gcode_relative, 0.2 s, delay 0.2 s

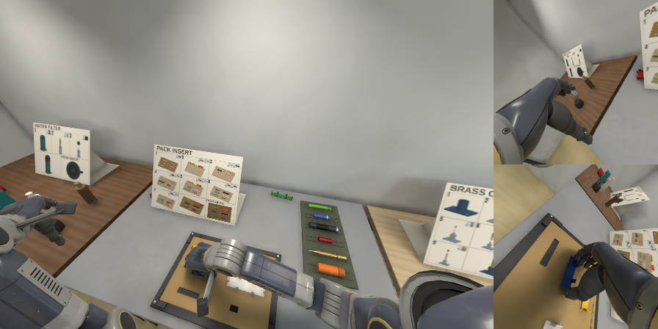R 372 73 30, 12 -7 -99, 51 86 1, 63, tips 16 9 125, 21 92 125, 4 82 125, -12 83 122, -28 85 109. L 484 427 254, 33 18 -93, -82 -43 -37, 96, tips 15 12 123, 21 -106 124, 4 -106 125, -13 -107 122, -28 -104 102. Base. Head -13 37. Camera 118 -18 643, 78 -18 -60, -22 -98 0

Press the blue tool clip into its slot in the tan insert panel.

T1 G91 G1 X-0.3 Y0.0 Z-4.4 A0.0 B0.0 C0.0 S48.5
